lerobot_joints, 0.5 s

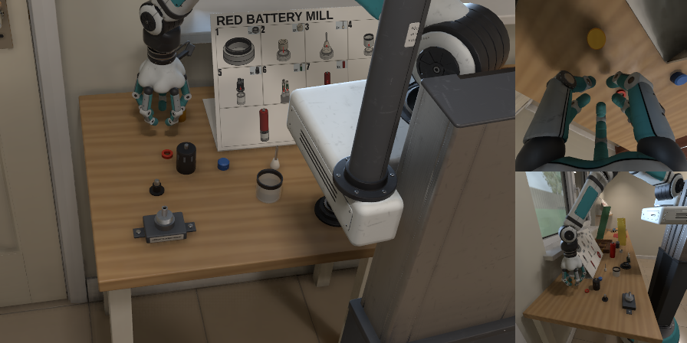R joints -32 69 76 0 36 -133, 582 324 67, 0 0 -100, -97 26 0, 38, tips 0 -27 147, 25 -8 147, 16 21 147, -16 21 147, -26 -8 147. Torso joints 866. Base. Camera -730 631 1149, 68 -28 -68, -32 -95 8
{"j1.pos": -31.8, "j2.pos": 68.6, "j3.pos": 75.5, "j4.pos": 0.1, "j5.pos": 35.8, "j6.pos": -133.4, "grip.pos": 24, "thumb_x.pos": 0.0, "thumb_y.pos": -27.1, "thumb_z.pos": 146.7, "index_x.pos": 25.3, "index_y.pos": -8.1, "index_z.pos": 146.9, "middle_x.pos": 15.8, "middle_y.pos": 21.4, "middle_z.pos": 146.5, "ring_x.pos": -15.8, "ring_y.pos": 21.4, "ring_z.pos": 146.5, "little_x.pos": -25.8, "little_y.pos": -7.9, "little_z.pos": 146.5, "t1.pos": 865.9, "forward.pos": 0.0, "left.pos": 0.0, "turn_left.pos": 0.0}

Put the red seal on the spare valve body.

{"j1.pos": -33.6, "j2.pos": 68.7, "j3.pos": 74.5, "j4.pos": 0.0, "j5.pos": 36.9, "j6.pos": -111.3, "grip.pos": 24, "thumb_x.pos": 0.0, "thumb_y.pos": -26.8, "thumb_z.pos": 146.6, "index_x.pos": 25.5, "index_y.pos": -8.0, "index_z.pos": 146.4, "middle_x.pos": 15.4, "middle_y.pos": 21.4, "middle_z.pos": 146.5, "ring_x.pos": -15.4, "ring_y.pos": 21.4, "ring_z.pos": 146.5, "little_x.pos": -25.3, "little_y.pos": -8.2, "little_z.pos": 146.5, "t1.pos": 865.9, "forward.pos": -0.2, "left.pos": -0.2, "turn_left.pos": 0.0}
